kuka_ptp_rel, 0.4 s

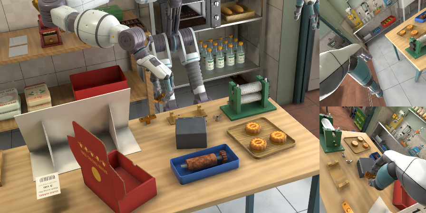R joints 104 72 -90 112 75 -47 14, 687 -327 180, 1 -1 -100, 86 50 0, 16, tips 21 40 153, 30 76 154, 6 76 154. L joints 21 73 17 132 65 -82 36, 545 422 300, 0 0 -100, -100 0 0, 119, tips 21 14 152, 30 -130 154, 6 -130 154. Torso joints 481. Base. Camera 2026 -712 959, -83 23 -51, 31 95 -9

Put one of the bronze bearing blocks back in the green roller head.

R: PTP_REL {A1 1.75, A2 -8.40, A3 -0.37, A4 -0.68, A5 10.06, A6 -1.09, A7 -16.61}
R: GRIP(1.5)
L: PTP_REL {A1 0.06, A2 0.05, A3 0.08, A4 0.14, A5 0.05, A6 -0.10, A7 0.11}
